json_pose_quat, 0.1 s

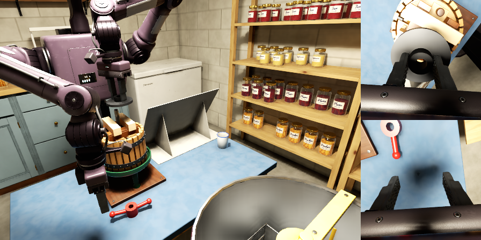R 549 -152 152, 0 0 -100, 98 -20 -1, 64. L 337 11 361, 0 0 -100, -92 -39 0, 35. Base. Camera 1048 -224 584, -75 52 -41, 59 81 -5
{"right": {"position": [0.549, -0.152, 0.152], "rotation": [0.003, -0.774, -0.634, 0.000], "gripper": 0.064}, "left": {"position": [0.337, 0.011, 0.361], "rotation": [0.001, -0.834, 0.551, 0.000], "gripper": 0.035}, "base": [0.000, 0.000, 0.000]}

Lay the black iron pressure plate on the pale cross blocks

{"left": {"position": [0.328, -0.006, 0.353], "rotation": [-0.002, -0.833, 0.554, 0.002], "gripper": 0.000}}
